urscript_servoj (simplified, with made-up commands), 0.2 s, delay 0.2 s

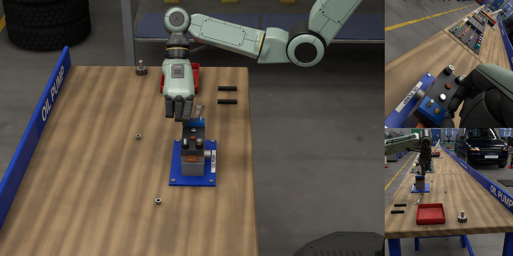R joints 7 22 82 38 -106 -89, 579 61 924, 0 0 -100, -4 100 0, 5, tips 23 39 129, 24 74 131, 8 53 89, -13 48 80. Torso joints 759. Base. Camera 470 1495 1859, 5 -83 -56, -100 -5 -2
servoj([0.1151, 0.3824, 1.4238, 0.6665, -1.8517, -1.5525])
rq_move(245)
set_thumb([0.023, 0.039, 0.129])
set_index([0.024, 0.074, 0.131])
set_middle([0.008, 0.053, 0.089])
set_ring([-0.013, 0.048, 0.080])
set_torso([0.759])
set_base([0.000, 0.000, 0.0000])

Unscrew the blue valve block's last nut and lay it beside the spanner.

servoj([0.1156, 0.3818, 1.4247, 0.6667, -1.8516, -1.5526])
rq_move(253)
set_thumb([0.023, 0.040, 0.129])
set_index([0.024, 0.071, 0.131])
set_ring([-0.013, 0.049, 0.080])
set_base([0.000, 0.000, 0.0002])
